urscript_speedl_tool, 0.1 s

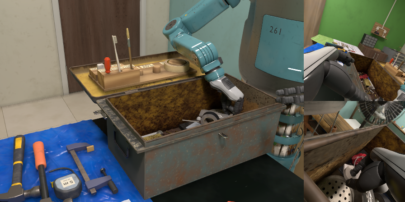R 273 502 893, 8 99 7, 69 0 -73, 0, tips 15 36 124, 16 59 126, 7 44 63. L 357 316 683, -60 39 70, 79 12 61, 96, tips 15 12 123, 21 -106 124, 4 -106 125. Base. Camera 1321, 1 45 89, 100 -2 0

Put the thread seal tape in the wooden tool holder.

speedl(in_tool([0.019, -0.034, -0.062, 0.00, 0.00, 0.00]), a=5) # right
rq_move(255) # right
set_thumb([0.000, 0.000, 0.000]) # right
set_index([0.000, 0.000, 0.000]) # right
set_middle([0.000, 0.000, 0.000]) # right
speedl(in_tool([0.000, 0.000, 0.000, 0.00, 0.00, 0.00]), a=5) # left
rq_move(0) # left
set_thumb([0.000, 0.000, 0.000]) # left
set_index([0.000, 0.000, 0.000]) # left
set_middle([0.000, 0.000, 0.000]) # left
set_base([0.000, 0.000, 0.00])
